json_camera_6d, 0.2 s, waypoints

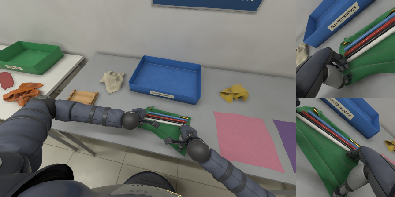R 170 210 631, -5 59 80, 21 -78 59, 96, tips 16 -12 123, 22 105 124, 4 106 125, -13 107 122, -28 104 102. L -35 135 687, -1 64 77, -22 75 -62, 15, tips 15 -32 124, 21 -62 125, 4 -63 125, -13 -61 121, -28 -62 109. Base. Head 10 52. Camera 641, 0 -61 -79
{"right": {"position": [0.170, 0.210, 0.631], "rotation": [-0.976, -0.200, 0.091, 0.215, -0.779, 0.588], "gripper": 0.096, "thumb": [0.016, -0.012, 0.123], "index": [0.022, 0.105, 0.124], "middle": [0.004, 0.106, 0.125], "ring": [-0.013, 0.107, 0.122], "little": [-0.028, 0.104, 0.102]}, "left": {"position": [-0.035, 0.135, 0.687], "rotation": [0.976, 0.171, -0.133, -0.216, 0.751, -0.624], "gripper": 0.015, "thumb": [0.015, -0.032, 0.124], "index": [0.021, -0.062, 0.125], "middle": [0.004, -0.063, 0.125], "ring": [-0.013, -0.061, 0.121], "little": [-0.028, -0.062, 0.109]}, "base": [0.000, 0.000, 0.000], "head": [0.175, 0.909]}

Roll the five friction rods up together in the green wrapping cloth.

{"right": {"position": [0.171, 0.213, 0.634], "rotation": [-0.975, -0.202, 0.092, 0.216, -0.770, 0.601], "gripper": 0.096, "thumb": [0.016, -0.012, 0.123], "index": [0.022, 0.105, 0.124], "middle": [0.004, 0.104, 0.126], "ring": [-0.013, 0.106, 0.122], "little": [-0.028, 0.104, 0.102]}, "left": {"position": [-0.035, 0.136, 0.684], "rotation": [0.976, 0.171, -0.133, -0.216, 0.750, -0.625], "gripper": 0.025, "thumb": [0.015, -0.026, 0.124], "index": [0.021, -0.069, 0.125], "middle": [0.004, -0.068, 0.125], "ring": [-0.013, -0.069, 0.121], "little": [-0.028, -0.071, 0.109]}, "base": [0.000, 0.000, 0.000], "head": [0.177, 0.909]}
